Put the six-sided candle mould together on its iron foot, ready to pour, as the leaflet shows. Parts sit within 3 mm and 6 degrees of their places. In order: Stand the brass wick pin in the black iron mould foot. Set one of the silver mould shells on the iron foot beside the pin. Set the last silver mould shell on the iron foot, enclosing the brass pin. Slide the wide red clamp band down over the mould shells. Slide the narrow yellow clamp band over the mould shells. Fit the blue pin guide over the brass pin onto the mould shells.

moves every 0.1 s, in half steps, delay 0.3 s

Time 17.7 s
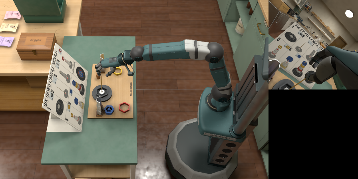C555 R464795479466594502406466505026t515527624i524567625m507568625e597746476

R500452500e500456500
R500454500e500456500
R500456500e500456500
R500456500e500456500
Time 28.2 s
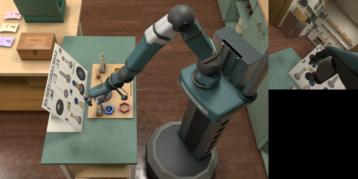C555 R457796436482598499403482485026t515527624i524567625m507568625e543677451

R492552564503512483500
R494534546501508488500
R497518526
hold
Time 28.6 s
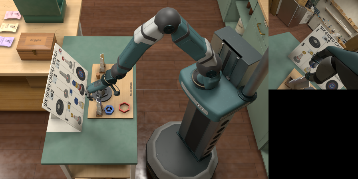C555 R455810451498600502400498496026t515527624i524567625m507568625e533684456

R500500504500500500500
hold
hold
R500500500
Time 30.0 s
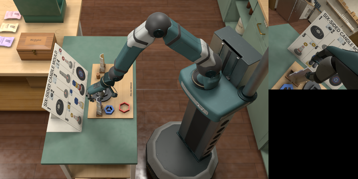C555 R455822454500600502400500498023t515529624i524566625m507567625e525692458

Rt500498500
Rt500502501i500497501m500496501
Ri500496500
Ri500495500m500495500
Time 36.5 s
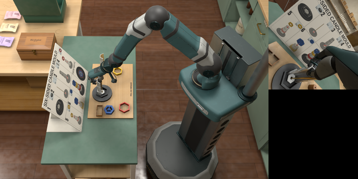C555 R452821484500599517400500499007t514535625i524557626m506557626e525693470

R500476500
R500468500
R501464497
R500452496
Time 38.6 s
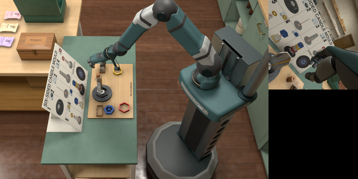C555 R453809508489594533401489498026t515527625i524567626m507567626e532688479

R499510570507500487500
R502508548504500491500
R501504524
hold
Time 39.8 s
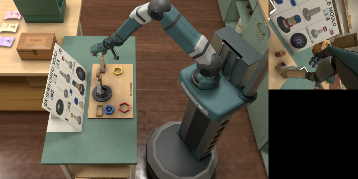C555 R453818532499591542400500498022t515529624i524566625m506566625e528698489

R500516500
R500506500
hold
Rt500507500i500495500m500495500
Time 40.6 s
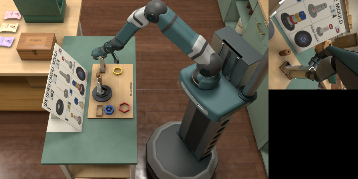C555 R453824532499591542400500498014t515533625i524561626m506561625e526702491

Rt500506500i500494500m500495500
Rt500505500i500494500m500495500
Rt500502499i499498499m500495500
Rt500506498i499497499m500499499
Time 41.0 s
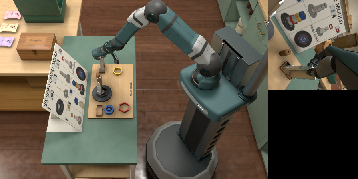C555 R453824532499591542400500498001t515539625i524555626m506556625e526702491

Rt501509497i498497498m500499498
hold
R500496500t501507498
R500480500
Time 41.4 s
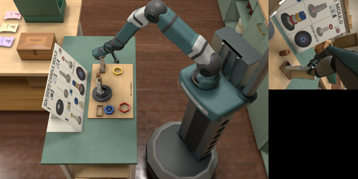C555 R453824532499591542400500498000t515540625i524554626m507555625e526702491

R500464500498502501500
R502454499493508499500
R506456499485514496500
R509466500475526495500
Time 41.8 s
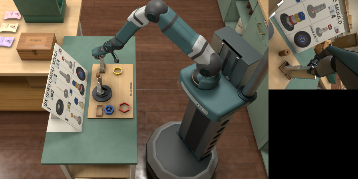C555 R453820532499591542400500498000t515540625i524555626m507555625e527699490

R511474499467536496500
R514478497464540496500
R514478497465542493500
R514480497465544493500
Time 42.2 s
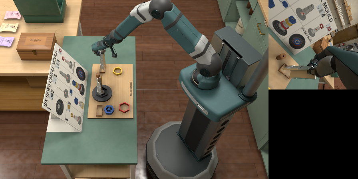C555 R455814531507596526401503515000t515540625i524555626m507555625e531694489

R514482497467544492500
R514480497469546491500
R516480496470546490500
R516480496472546489500
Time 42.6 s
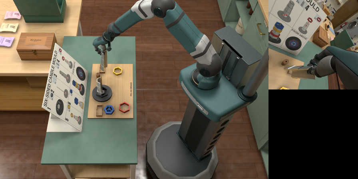C555 R458810529515599498411514543000t515540625i524555626m507555625e533692489

R516482496474548488500
R516482496474548488500
R518482496476548487500
R517484494478550487500
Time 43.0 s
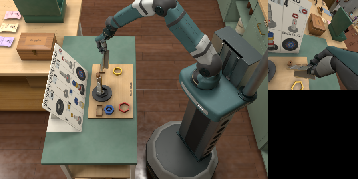C555 R461806527516595472431531565000t515540625i524555626m507555625e534691490

R517488489479550486500
R515492486481550485500
R514494484482550482500
R514498479484548481500
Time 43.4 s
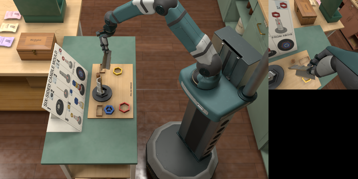C555 R465802525511587452461548579000t515540625i524555626m507555625e535691491

R513500478486548480500
R513500476487550479500
R513500476490550476500
R513500473492550475500
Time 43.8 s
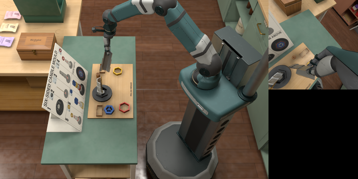C555 R467802520502580440496560580000t515540625i524555626m507555625e534692491

R513500473494548474500
R512498471496548473500t499507498
R513498473499548471500
R512500471501546470500
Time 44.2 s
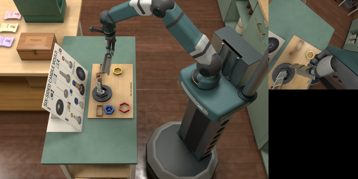C555 R470802515493577436534562571000t515540625i524555626m507555625e531694490

R512500471503546470500
R514498470506544468500
R512496471508544467500
R512498470512542465500
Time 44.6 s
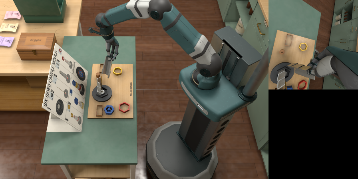C555 R472802509488579440568551553000t515540625i524555626m507555625e528697488

R508502467513540464500
R504510453518536464500
R499522440520530463500
R489540425520518468500
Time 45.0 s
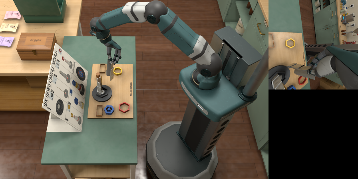C555 R474802502491586450591528532000t515540625i524555626m507555625e524701486

R483552421520510477500
R487544444523516488500
R497524472528524497500
R504510494524524504500
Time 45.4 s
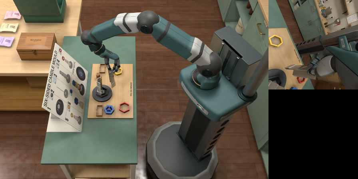C555 R472809488505593464598503519000t514540625i523554626m507555625e515711478

R503504501517518503500
R501502502510510502500
Rt501506498i500497499m499497499
hold
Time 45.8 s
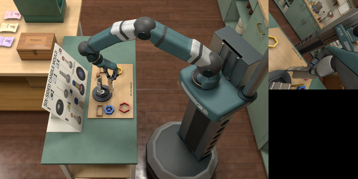C555 R472813485501598479600500504000t514540625i523554626m507555625e514711474

hold
hold
R492502493504502500500
R486502485510506502500
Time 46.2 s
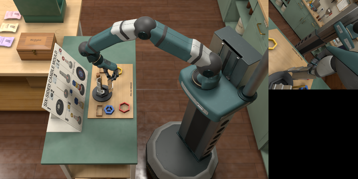C555 R472813485500598481600500502000t515540625i524554626m506555625e515710474

R482504478513508503500
R482504478513508503500
R481502485508506503500
R481500494
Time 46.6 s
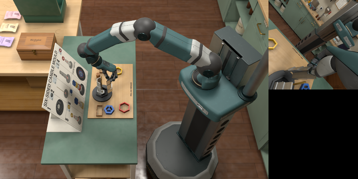C555 R469814483499599486600501499000t515540625i524554626m506555625e514711472

R488500499
R496500500
hold
hold
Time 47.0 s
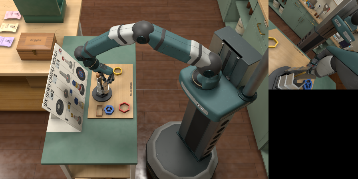C555 R466814481498599490600502496000t515540625i524554626m506555625e512713470

R499500498500500500500
R500502496
hold
hold
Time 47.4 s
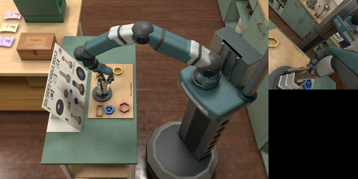C555 R466814481497599490600502496000t515540625i524554626m506555625e512713470

hold
R491498500
R482498500500500500500
R480500501
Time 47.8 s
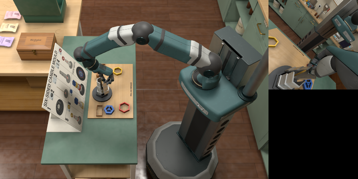C555 R466815480498599490600502497000t515540625i524554626m506555625e512713470

R483502502
R491506500
R497512499
R500514500
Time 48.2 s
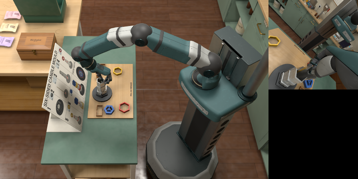C555 R462815481498600490600502497000t515540625i524554626m506555625e511717470

R500514500
R503512501
R504512504
R504510509500502500500
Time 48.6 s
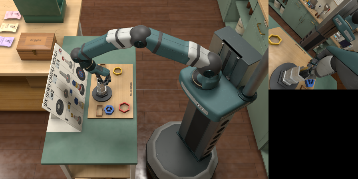C555 R462818481498600490600502497000t515540625i524554626m506555625e510719470

R503508514500504500500
R499506516500504500500
R496508515500504500500
hold
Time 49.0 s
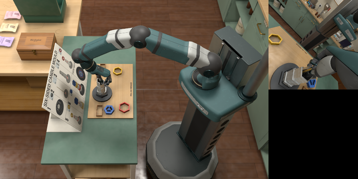C555 R462820482498600490600502495000t515540625i524554626m506555625e510720471

R499504503
Rt502506498
hold
Rt502505498m500498499
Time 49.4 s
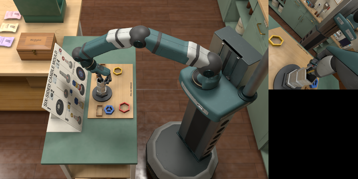C555 R462820484497600491600502494000t514541625i524554626m506555625e509721473

Rt500502500i500499500m500499500
R499504503t500499500i500501500m500501500
Rt500497500i500503500m500503500
Rt500497500i500504500m500504500
Rm500503500
Rm500499500
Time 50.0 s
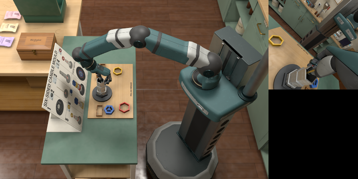C555 R462821484497600491600502494002t514539625i524555626m506557625e509722473

Rt501498500
R501498502
R501488502
R501476502
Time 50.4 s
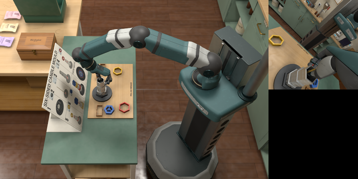C555 R462821484497600491600502494006t513537625i524558626m506558625e509722473

R501468502
R501462502
R499452503t500501500
R499446503
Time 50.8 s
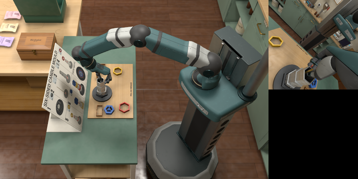C555 R462817484497600491600502494007t514535625i524558626m506557625e510719473

R501452502i500499500
R503464501t501500500
R500482500
hold
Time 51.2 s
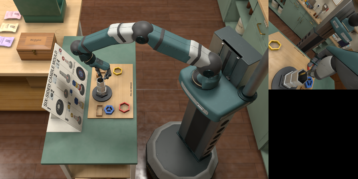C555 R462807485497599490600502494006t514536625i524558626m506557625e513713472

R500500500
hold
hold
Rt500495501i500507502m500497497
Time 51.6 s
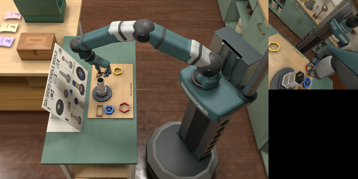C555 R462805485497599490600502494006t515536625i524558626m506557625e513712472

Rt499481502i498523503m499488485
Rt500464501i497537501m499483466
Rt500459498i493538497m499491458
Rt501469496i495527495m500499467
Ri494513496m501502485
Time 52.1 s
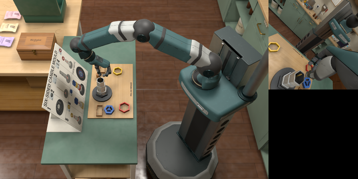C555 R462805485497599490600502494028t514519627i523579629m505544609e513712472

Rm501500495
Rm501501497
Rt500509501i499495501
R504500498494492505500t500514501i500489501
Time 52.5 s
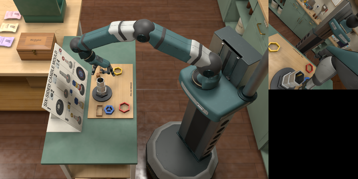C555 R462805485497599490600502494070t515489623i516605624m506543577e513712472

R506500495488480513500t500508501i500488501
R510500493481468521500t500505500i500494500
R512500492478458527500i500498500
R512500492477452530500t500507500i500495501m500500498
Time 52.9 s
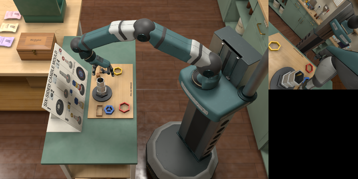C555 R463805484494599486600506500055t515500625i515595625m506544574e514709472

R513500489479448530500t500502500i500496500m500499500
R512500487481446530500t500505500i500493500m500500498
R512500487483446529500t500499500i500501500m500500501
R510500488486444530500
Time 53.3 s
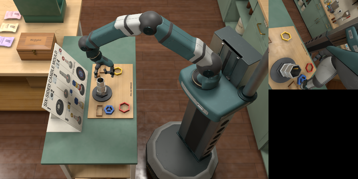C555 R464805482482593467591528529048t515504625i515590626m506544573e521698472

R510500488488444529500
R509500487491442527500
R509500487494442528500
R509502487497442526500
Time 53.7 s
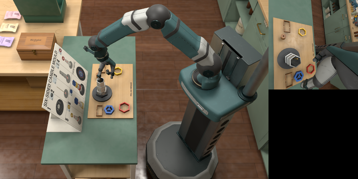C555 R467805479481584450566549557049t516503625i515590626m506544574e528690471

R509504487499442525500
R513510485501440524500
R515516486504440525500
R519524484507442523500
